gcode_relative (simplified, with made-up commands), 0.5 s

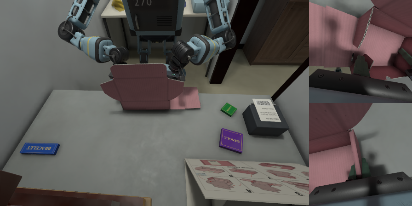R 509 -123 801, 48 5 -88, 5 -100 -3, 9. L 461 85 825, 12 -31 -94, 3 -95 32, 0. Base. Camera 980 89 1390, -60 -8 -80, -8 100 -4

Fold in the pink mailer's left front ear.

T1 G91 G1 X0.0 Y0.0 Z0.0 A0.0 B0.0 C0.0 S0.0
T2 G91 G1 X-35.8 Y-31.4 Z-2.0 A1.6 B3.4 C-1.0 S0.0
